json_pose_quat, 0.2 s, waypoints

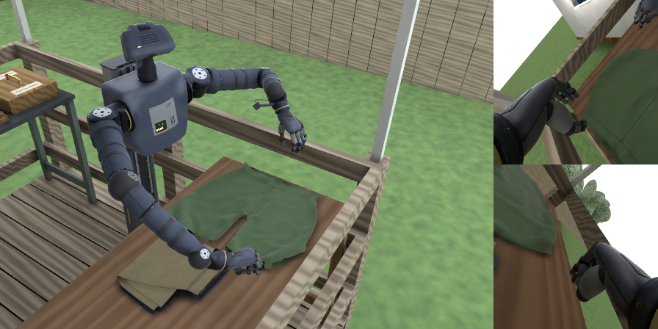R 720 -174 69, 45 27 -85, 27 86 42, 0, tips 21 44 80, 17 48 125, 6 44 75, -10 40 66, -22 38 60. L 516 272 246, 9 -3 -100, -97 25 -9, 50, tips 15 -14 124, 21 -79 125, 4 -80 126, -12 -80 122, -27 -81 109. Base. Camera 1308 -970 1224, -51 63 -59, 77 64 2
{"right": {"position": [0.720, -0.174, 0.069], "rotation": [0.200, 0.184, 0.945, 0.184], "gripper": 0.000, "thumb": [0.021, 0.044, 0.080], "index": [0.017, 0.048, 0.125], "middle": [0.006, 0.044, 0.075], "ring": [-0.010, 0.040, 0.066], "little": [-0.022, 0.038, 0.060]}, "left": {"position": [0.516, 0.272, 0.246], "rotation": [0.026, -0.613, 0.789, -0.036], "gripper": 0.050, "thumb": [0.015, -0.014, 0.124], "index": [0.021, -0.079, 0.125], "middle": [0.004, -0.080, 0.126], "ring": [-0.012, -0.080, 0.122], "little": [-0.027, -0.081, 0.109]}, "base": [0.000, 0.000, 0.000]}

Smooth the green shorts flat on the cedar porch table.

{"right": {"position": [0.724, -0.166, 0.069], "rotation": [0.196, 0.233, 0.936, 0.177], "middle": [0.006, 0.043, 0.074], "ring": [-0.010, 0.041, 0.066]}, "left": {"position": [0.516, 0.272, 0.245], "middle": [0.004, -0.079, 0.126]}}
